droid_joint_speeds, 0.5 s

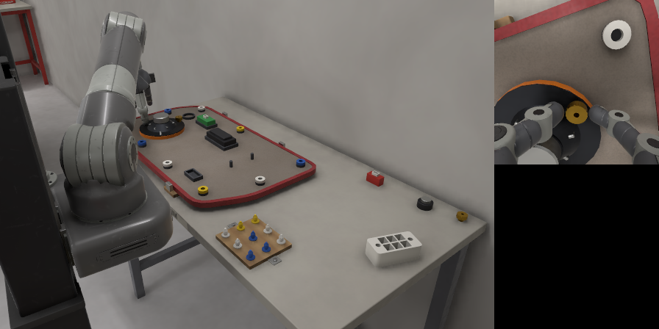R joints -61 63 19 48 -49 90 -25, 341 674 927, 6 -8 -100, 25 97 -6, 28, tips 0 -27 176, 30 124 157, 0 25 178, -30 125 157. Torso joints 762. Base. Camera -54 -757 1516, 44 76 -48, 86 -51 -2

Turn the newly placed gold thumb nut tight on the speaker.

[0.00, 0.00, 0.00, 0.00, 0.00, 0.00, 0.00, 0.97, 0.000, 0.026, -0.009, 0.000, -0.012, 0.010, 0.000, -0.038, -0.016, 0.000, -0.012, 0.010, 0.000, 0.000, 0.000, 0.000]
